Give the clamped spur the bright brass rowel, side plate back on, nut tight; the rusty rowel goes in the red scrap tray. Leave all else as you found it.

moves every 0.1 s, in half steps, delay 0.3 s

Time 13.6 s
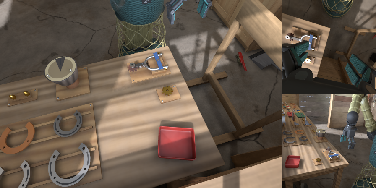C562 R538594384500600500597500525112e436499435

hold
B505500497
B518500491
B531500485
B536499482
B530500485
B515500494
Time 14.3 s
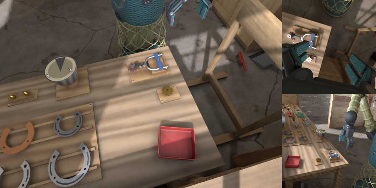C562 R537594376500600499597500523112e435499429

hold
hold
R500500500
hold
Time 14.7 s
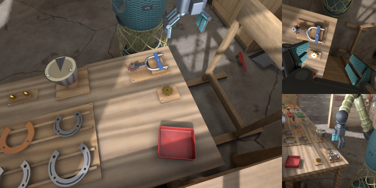C562 R534594367500600500598500520112e434500423

hold
hold
hold
hold
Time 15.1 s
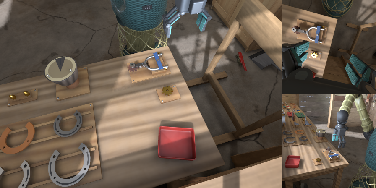C562 R534594367500600500598500520112e434500423

R474500499500526500500
R447500497500556500500
R429500495500580500500e486468558
R425502494500596500500e495466567
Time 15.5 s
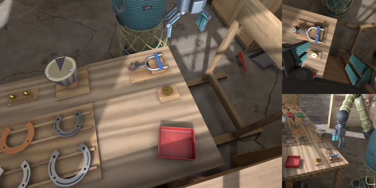C562 R532595366500600500599500513112e434498425

R427506493500604500500e509464573
R431506495500604502460e525466572
R435506495500604502460e537468569
R437510494500606502460e547472566
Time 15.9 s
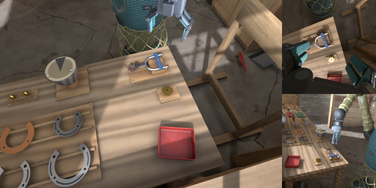C562 R516595365501600500584499446112e433491439

R439512494500604500460e554478561
R439514492500604500461e562484556
R439520492500604502500e569490545
R441528492500606502500e576494535
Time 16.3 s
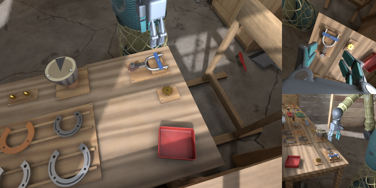C562 R502597364501600500520500402062e442485453

R443540494500606502500e583500524
R447550493500602502500e587508509
R461558494500588502500e582514496
R477558494500568502500
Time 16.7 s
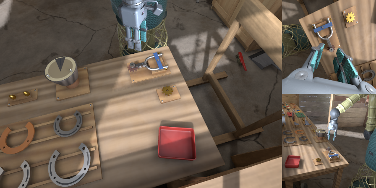C562 R489604362501600500443500418040e457484461

R490542499500538500500
R498520500498512500500
hold
hold
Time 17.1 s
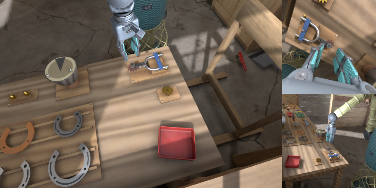C562 R483615361500600501410501456040e471487458

hold
R500502500
hold
hold
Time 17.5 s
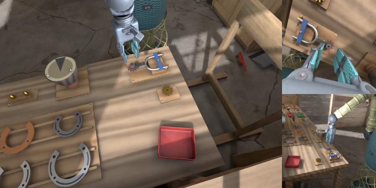C562 R483616361500600500410500457040e471487459

R504526500
R506552497
R506564495
R504560496e506516457
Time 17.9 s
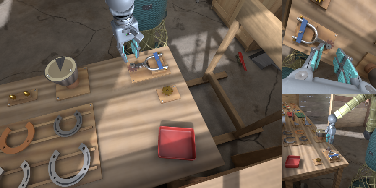C562 R483618361500600499410500456040e472487457

R502538498500500500500e501510470
R502518500e501506486
hold
hold
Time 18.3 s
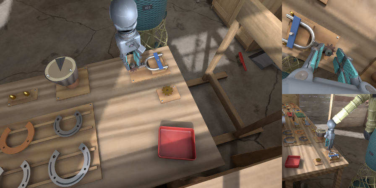C562 R484630360500600500410500456040e474491449

R500498500500500500460
hold
hold
hold
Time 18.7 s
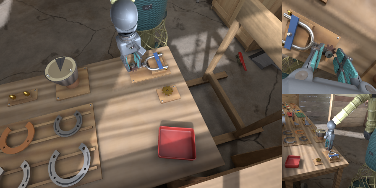C562 R484631360500600500410500456039e474491448

hold
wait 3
R500500500500452500500
R500498500500404500500e409490475
R498498500500386498500
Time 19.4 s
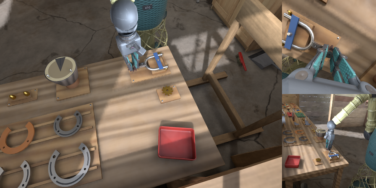C562 R484631360500600500410500456018e474491448

R498498500500384498500e384500466
R498498500500384498500
R498498500500384498500e383514460
R498498500500384498500
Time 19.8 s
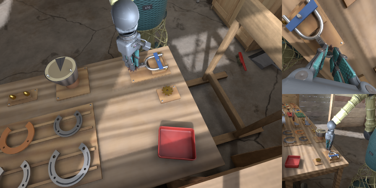C562 R484631360499600500457500410018e454490442

R498498500502386500500e387530457
R498498500502386500500
R498498500502386498500e393542455
R498498500502384498500e397548454
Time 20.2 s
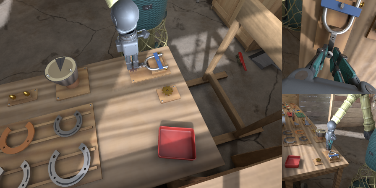C562 R484631360500600500543500410018e430494434

R498498500500384500500e401554456
R498498500500384500500
R498498500500386498500
R498496500502386500500e422562460
